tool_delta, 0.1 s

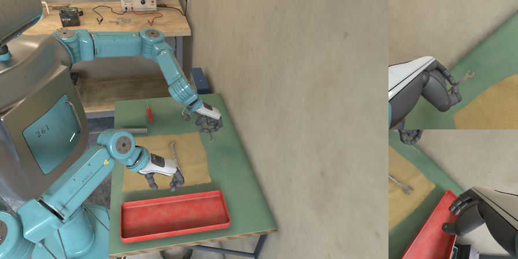R -65 665 495, 0 100 0, 99 0 14, 33, tips 15 23 124, 21 71 125, 4 71 125. L 82 731 798, 1 100 -1, -98 0 -22, 0, tips 18 -35 107, 19 -55 108, 7 -44 64. Base. Camera 788, 2 67 74, 100 -3 0

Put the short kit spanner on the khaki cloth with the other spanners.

R500500500t500500501i500500500m500500500 L525555500499500502500t501496498i501504498m500500500
